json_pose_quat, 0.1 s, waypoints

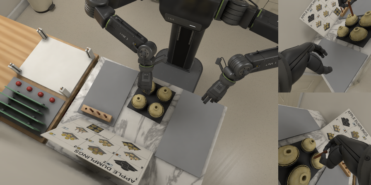R 512 -13 154, 0 0 -100, 94 34 0, 0, tips 14 29 90, 16 46 92, 5 37 54, -8 35 48, -18 34 44. L 434 254 162, 0 0 -100, -94 34 0, 39, tips 12 -13 105, 20 -65 106, 5 -65 106, -8 -34 56, -18 -33 50. Base. Camera 839 145 1017, -31 -20 -93, -44 90 -5
{"right": {"position": [0.512, -0.013, 0.154], "rotation": [0.003, 0.573, 0.820, -0.001], "gripper": 0.000, "thumb": [0.014, 0.029, 0.090], "index": [0.016, 0.046, 0.092], "middle": [0.005, 0.037, 0.054], "ring": [-0.008, 0.035, 0.048], "little": [-0.018, 0.034, 0.044]}, "left": {"position": [0.434, 0.254, 0.162], "rotation": [0.000, 0.576, -0.817, -0.001], "gripper": 0.039, "thumb": [0.012, -0.013, 0.105], "index": [0.020, -0.065, 0.106], "middle": [0.005, -0.065, 0.106], "ring": [-0.008, -0.034, 0.056], "little": [-0.018, -0.033, 0.050]}, "base": [0.000, 0.000, 0.000]}

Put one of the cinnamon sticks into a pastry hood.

{"right": {"position": [0.477, 0.037, 0.154], "rotation": [0.001, 0.569, 0.822, 0.000], "thumb": [0.015, 0.033, 0.088], "index": [0.017, 0.043, 0.090], "middle": [0.005, 0.037, 0.055], "ring": [-0.008, 0.034, 0.049]}, "left": {"position": [0.434, 0.253, 0.162], "rotation": [0.001, 0.574, -0.819, -0.001], "thumb": [0.013, -0.013, 0.105], "little": [-0.017, -0.033, 0.050]}, "base": [0.001, 0.001, 0.000]}
